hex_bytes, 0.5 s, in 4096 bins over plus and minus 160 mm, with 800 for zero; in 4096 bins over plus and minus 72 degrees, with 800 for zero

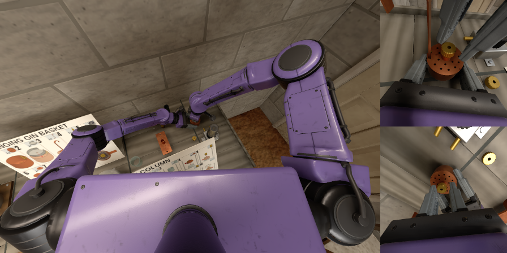R 33 666 359, -2 99 16, -36 14 -92, 27. L 24 729 367, 85 51 12, 14 0 -99, 66. Base. Head -2 66. Camera 752, 0 91 41, 100 0 0

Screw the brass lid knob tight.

8087FE8007FA803161B6C8008008008008008005CE800800800800800
